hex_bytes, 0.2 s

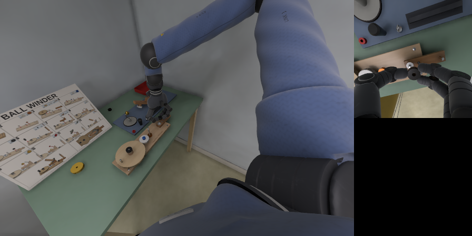R -104 505 503, 0 100 -1, 77 1 64, 19, tips 0 -22 158, 15 19 160, -15 20 160. Base. Camera 577, 0 70 71, 100 0 0

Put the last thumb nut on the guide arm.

7D57FF8027FA7FC4C7F97800800800800800800800800800800800800
